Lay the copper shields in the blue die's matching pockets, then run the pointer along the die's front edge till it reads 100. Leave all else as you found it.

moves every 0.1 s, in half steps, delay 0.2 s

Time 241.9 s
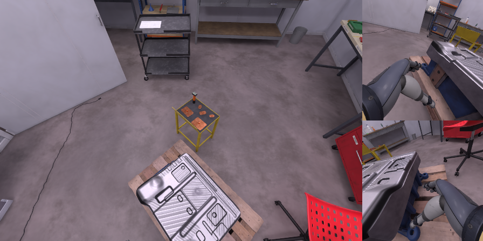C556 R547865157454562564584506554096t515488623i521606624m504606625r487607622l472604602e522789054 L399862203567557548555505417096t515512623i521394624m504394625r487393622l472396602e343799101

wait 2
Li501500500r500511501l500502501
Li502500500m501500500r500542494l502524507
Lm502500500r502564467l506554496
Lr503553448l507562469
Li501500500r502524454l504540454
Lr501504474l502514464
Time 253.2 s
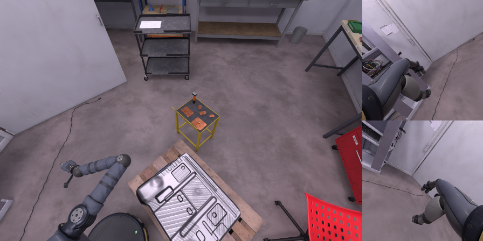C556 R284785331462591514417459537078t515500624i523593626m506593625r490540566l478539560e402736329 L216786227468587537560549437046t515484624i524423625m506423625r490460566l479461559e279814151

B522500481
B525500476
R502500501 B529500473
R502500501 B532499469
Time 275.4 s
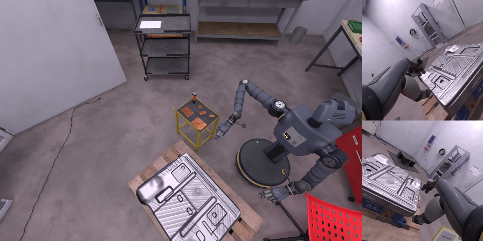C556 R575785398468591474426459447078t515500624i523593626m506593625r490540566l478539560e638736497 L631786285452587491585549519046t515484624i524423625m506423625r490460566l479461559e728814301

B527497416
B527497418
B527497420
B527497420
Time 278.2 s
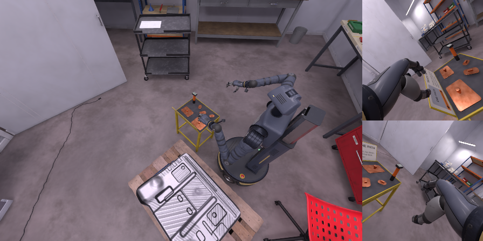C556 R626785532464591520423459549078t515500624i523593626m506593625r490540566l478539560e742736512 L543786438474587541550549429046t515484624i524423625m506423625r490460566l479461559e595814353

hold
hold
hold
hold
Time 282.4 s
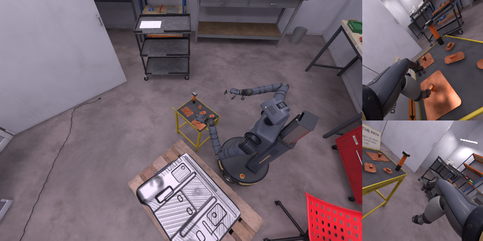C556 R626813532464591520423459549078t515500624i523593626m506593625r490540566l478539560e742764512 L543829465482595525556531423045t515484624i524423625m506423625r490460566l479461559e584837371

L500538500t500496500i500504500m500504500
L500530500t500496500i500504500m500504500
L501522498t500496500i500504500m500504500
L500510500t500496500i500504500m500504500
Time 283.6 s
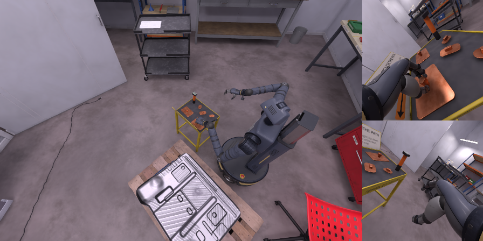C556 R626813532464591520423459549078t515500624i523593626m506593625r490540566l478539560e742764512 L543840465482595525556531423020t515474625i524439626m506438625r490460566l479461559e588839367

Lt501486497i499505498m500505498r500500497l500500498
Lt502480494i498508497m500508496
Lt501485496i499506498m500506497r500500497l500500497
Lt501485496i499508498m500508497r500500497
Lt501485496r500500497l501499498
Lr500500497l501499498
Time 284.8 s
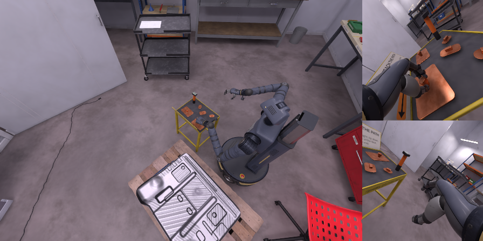C556 R626813532464591520423459549078t515500624i523593626m506593625r490540566l478539560e742764512 L543838465483595524556530423017t515471624i524440625m506439625r490460559l479460553e587839368

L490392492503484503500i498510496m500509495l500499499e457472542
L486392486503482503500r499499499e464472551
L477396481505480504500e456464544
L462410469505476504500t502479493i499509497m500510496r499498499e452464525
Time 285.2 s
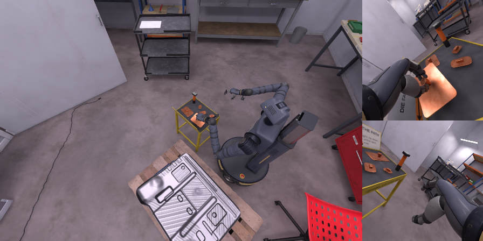C556 R626813532464591520423459549078t515500624i523593626m506593625r490540566l478539560e742764512 L541819464478594525561533428015t515470624i523440625m506440625r490459556l478459551e578834374

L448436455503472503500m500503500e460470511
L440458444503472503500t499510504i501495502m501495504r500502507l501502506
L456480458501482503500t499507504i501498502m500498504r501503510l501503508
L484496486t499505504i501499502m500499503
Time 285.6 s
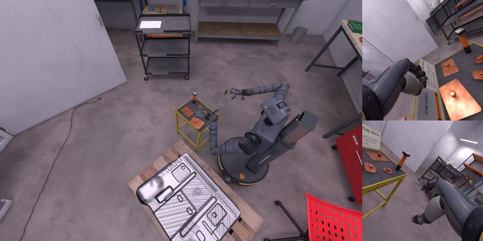C556 R626813532464591520423459549078t515500624i523593626m506593625r490540566l478539560e742764512 L533799457471592524572538442000t516456620i523447623m506448621r489457556l478458551e569826381

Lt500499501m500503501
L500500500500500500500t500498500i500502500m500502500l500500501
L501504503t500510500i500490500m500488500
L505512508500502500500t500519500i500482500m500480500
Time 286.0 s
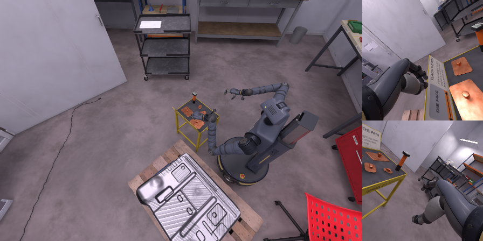C556 R626813532464591520423459549078t515500624i523593626m506593625r490540566l478539560e742764512 L527796452468592522576539448001t515462624i524445625m506446625r490460565l479461559e567825379

L512524519498506499500t500521500i499485500m500483500
L516534525497508497500i500486500m500485500
L518544532497512497500m500492500
L522554538497516497500
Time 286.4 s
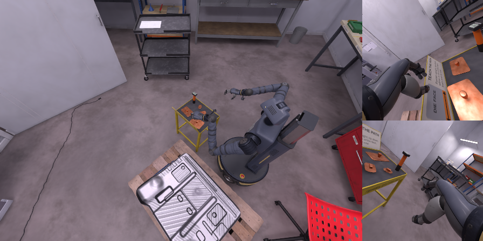C556 R626813532464591520423459549078t515500624i523593626m506593625r490540566l478539560e742764512 L528799454469592523575539446031t515476624i524431625m506431625r491460566l479461559e569826379

L524560539496518494500
L521562535496518494500
L517560530497516497500
L513554524497514497500
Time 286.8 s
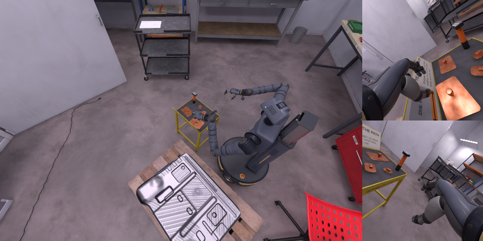C556 R626813532464591520423459549078t515500624i523593626m506593625r490540566l478539560e742764512 L533811462474594523570534437045t515483624i524423625m506423625r491460566l479461559e573830378

L509546516499510497500
L505540508500506500500
L501532503
L500522500
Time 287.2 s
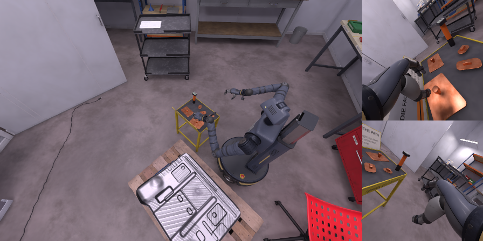C556 R626813532464591520423459549078t515500624i523593626m506593625r490540566l478539560e742764512 L537824468479595523563531429045t515483624i524423625m506423625r491460566l479461559e577833375

L500512500
L500504500
hold
hold
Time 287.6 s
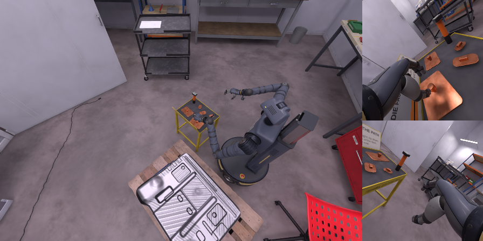C556 R626813532464591520423459549078t515500624i523593626m506593625r490540566l478539560e742764512 L537828468479595523563531429045t515483624i524423625m506423625r491460566l479461559e578834374

L501518498498500499500t500494500i500505500m500505500
L501534498
L498542499i500505500m500505500
L498540499501500498500t500496500i500505500m500505500
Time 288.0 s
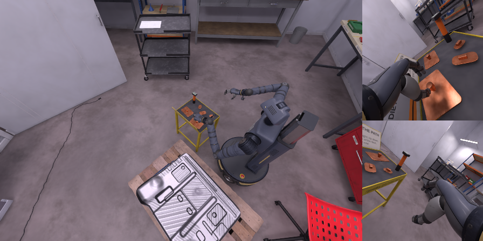C556 R626813532464591520423459549078t515500624i523593626m506593625r490540566l478539560e742764512 L537832468479595523563531428038t515479624i524427625m506426625r491460566l479461559e579835372

L500532500t500497500i500505500m500505500
L500520500t500497500i500505500m500505500
L500510500t500496500i500505500m500505500
Li500505500m500505500
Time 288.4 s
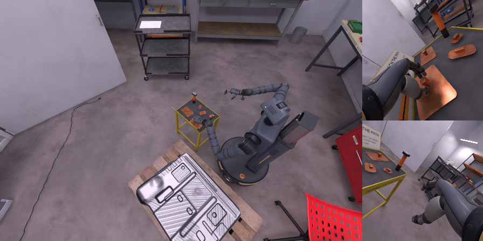C556 R626813532464591520423459549078t515500624i523593626m506593625r490540566l478539560e742764512 L536839468480595523563530428028t515475624i524432625m506432625r491460566l479461559e581836370

L500504500t500497500i500505500m500505500
Lt500501500i500505500m500505500
Li500505500m500505500
Li500506500m500505500
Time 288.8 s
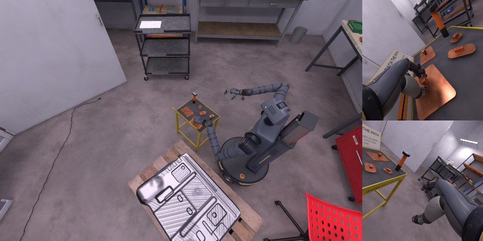C556 R626813532464591520423459549078t515500624i523593626m506593625r490540566l478539560e742764512 L537839468480595523563530428020t515473624i524438626m506438625r491460566l479461559e582836370

Li499500500m500505500
Lt500495500i499503499m500502499
Lt501487497i498506497m500505497r500499498l500499498
Lt502479494i498511496m500508495r500500497l501500497
Lt502480493m499509495
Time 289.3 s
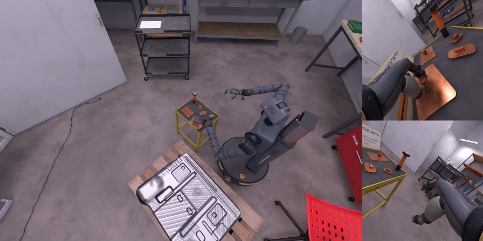C556 R626813532464591520423459549078t515500624i523593626m506593625r490540566l478539560e742764512 L537839468480595523563530428017t515472624i524440626m506441626r491460565l479461559e582836370

Lt502480494i498512496m499511495r500500497l501499497
Lr499500497l500500498
Ll500500498
Lr500500497l500500498
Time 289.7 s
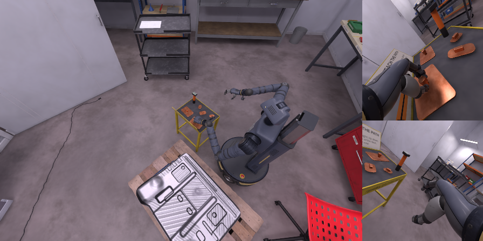C556 R626813532464591520423459549078t515500624i523593626m506593625r490540566l478539560e742764512 L537840468480595523563530428014t515470624i524441626m506441625r490460561l479461555e582836370

L500498500
L500488500
L500472500r500499498l500499498
L503444499501498503500
L504420500503496503500
L505400498503492503500t501479493m500509496r499499499l500499499
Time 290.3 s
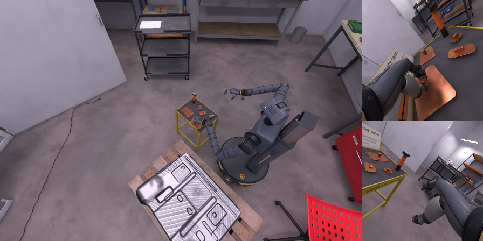C556 R626813532464591520423459549078t515500624i523593626m506593625r490540566l478539560e742764512 L537837468480595522563530428014t515471624i523441625m506442625r491459558l479460552e580835371

L504390495503486503500e471474545
L500388487505484504500e460466541
L493394478504482506500r500499499e461466537
L478410462504478506500e466470524
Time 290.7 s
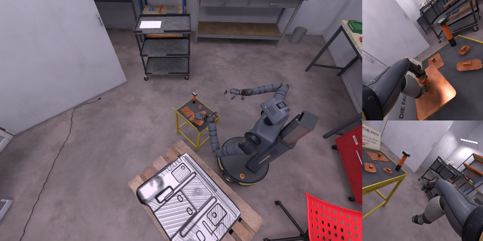C556 R626813532464591520423459549078t515500624i523593626m506593625r490540566l478539560e742764512 L537819467477594523567533433014t515471624i523441625m506442625r490458557l478459551e576832378

L462426448504476506500
L446448433504478506500
L438466424502478505500
L435482421500476504500
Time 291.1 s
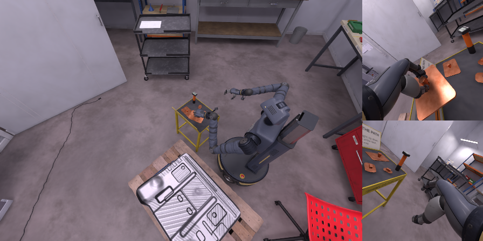C556 R626813532464591520423459549078t515500624i523593626m506593625r490540566l478539560e742764512 L532799459469592522575538446014t515471624i524441625m506442625r490458556l478459551e569825383

L436490419501476503500
L439498418502476501500
L443504417500476500500
L448510415498476499500
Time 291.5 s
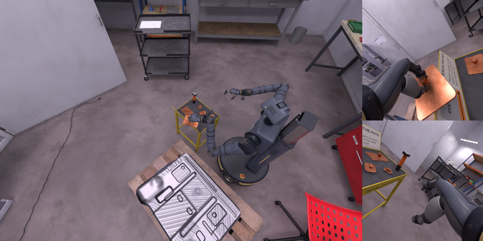C556 R626813532464591520423459549078t515500624i523593626m506593625r490540566l478539560e742764512 L517795442463591518582541461014t515471624i523441625m506442625r490458556l478459551e565824374

L453516412498474499500e499506444
L460526411499474497500
L465532410499474497500
L471536411499474497500
